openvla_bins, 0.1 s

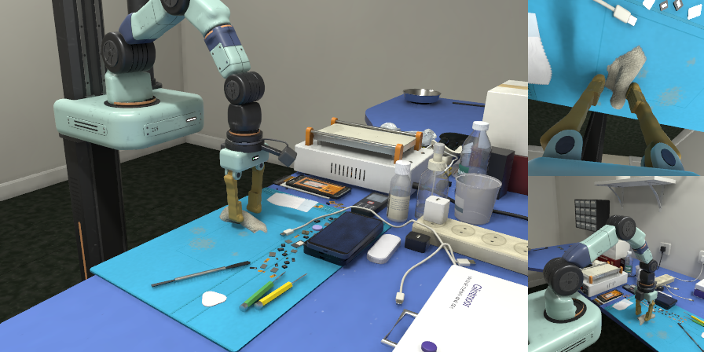R -35 61 910, -1 93 35, -61 28 -74, 36. Camera 407, 2 -94 -35

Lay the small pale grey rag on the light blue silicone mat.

128 114 126 128 128 128 91
